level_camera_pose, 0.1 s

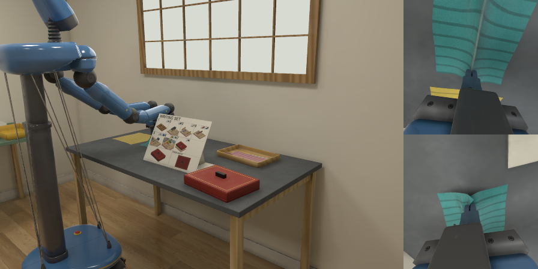R -225 606 2234, 0 100 1, -69 0 -73, 2. L -352 608 2354, 1 100 0, -69 0 -72, 2. Base. Camera 654, 0 25 97, 100 2 0
R444651808500600501431500427002 L412652838501600500431500428002 B500500500

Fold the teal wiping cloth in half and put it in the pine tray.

R444645809500600500431500427001 L412645839501600500431500428000
